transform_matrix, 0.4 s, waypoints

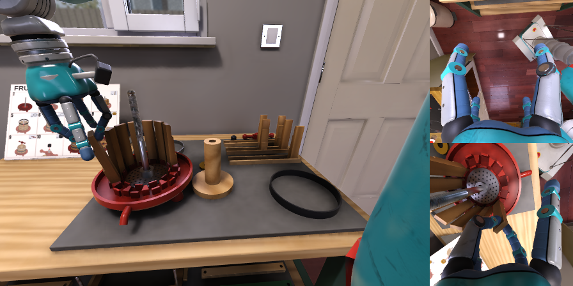R 508 -110 183, 0 -15 -99, 25 96 -14, 5, tips 0 -9 122, 85 0 117, 0 10 122, -81 0 120. L 411 289 403, 0 0 -100, 0 -100 0, 126, tips 0 73 123, 73 0 123, 0 -73 123, -73 0 123. Base. Head -46 24. Camera 141 -66 299, 63 -66 -41, -72 -70 0
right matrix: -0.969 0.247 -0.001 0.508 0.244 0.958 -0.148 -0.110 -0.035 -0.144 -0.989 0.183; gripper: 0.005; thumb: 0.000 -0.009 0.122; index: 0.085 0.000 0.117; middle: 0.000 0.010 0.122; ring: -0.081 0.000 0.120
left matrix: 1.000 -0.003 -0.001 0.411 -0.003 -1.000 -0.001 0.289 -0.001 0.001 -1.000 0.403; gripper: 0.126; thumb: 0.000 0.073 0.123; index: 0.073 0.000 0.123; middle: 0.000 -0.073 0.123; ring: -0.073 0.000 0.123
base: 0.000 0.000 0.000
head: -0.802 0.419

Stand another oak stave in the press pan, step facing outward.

right matrix: -0.968 0.242 -0.073 0.520 0.242 0.970 0.007 -0.129 0.073 -0.011 -0.997 0.179; gripper: 0.000; thumb: 0.000 0.010 0.108; index: 0.086 0.000 0.117; middle: 0.000 -0.019 0.100; ring: -0.085 0.000 0.117
